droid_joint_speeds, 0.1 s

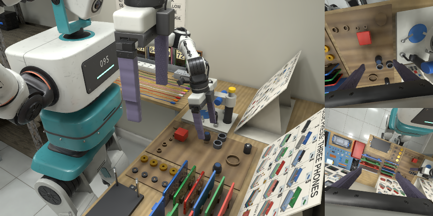R joints 157 35 -124 88 -39 103 -137, 383 -217 1256, 0 0 -100, 0 100 0, 128. L joints 72 53 -81 120 66 -82 55, 444 198 882, 24 -5 -97, 20 98 0, 106. Torso joints 367. Base. Camera 551 -603 1503, -29 78 -55, 94 33 -2

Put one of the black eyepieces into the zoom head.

[0.00, 0.00, 0.00, 0.00, 0.00, 0.00, 0.00, 0.00, -0.20, 0.00, -0.09, -0.07, -0.23, 0.21, 0.00, 0.49, 0.000, 0.000, 0.000, 0.00]
